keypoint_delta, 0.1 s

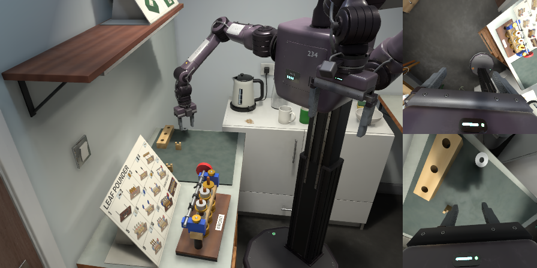R -110 825 1439, 1 100 0, 85 -1 53, 56. L 289 353 619, 0 100 0, -63 0 78, 110. Base. Camera 930, -2 52 85, 100 4 0

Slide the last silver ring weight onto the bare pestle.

R491516549500500501500500501 L500500500 B500500500
